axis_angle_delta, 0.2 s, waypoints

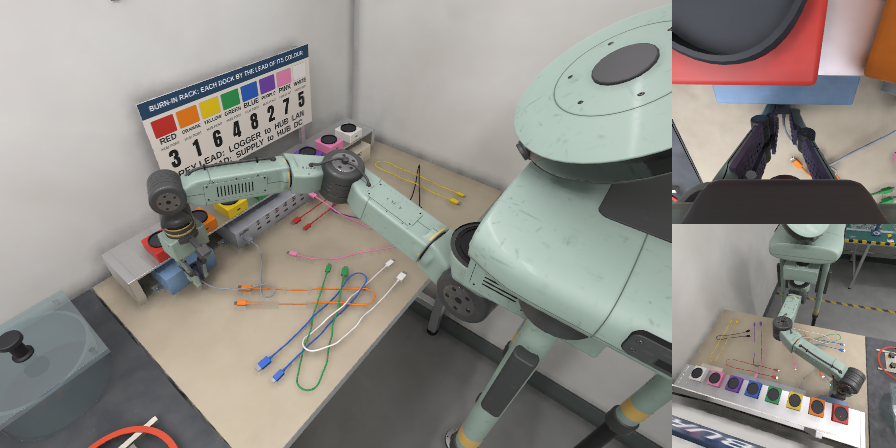R 759 301 892, 1 0 -100, 2 -100 0, 14. Base. Camera 123 525 1582, 49 -56 -67, -76 -66 -1

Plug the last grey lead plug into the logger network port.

position: -0.1 -0.1 -0.1; rotation: 0.00 0.00 -1.00 0.5; gripper: 2.8
base: 0.0 0.0 0.0
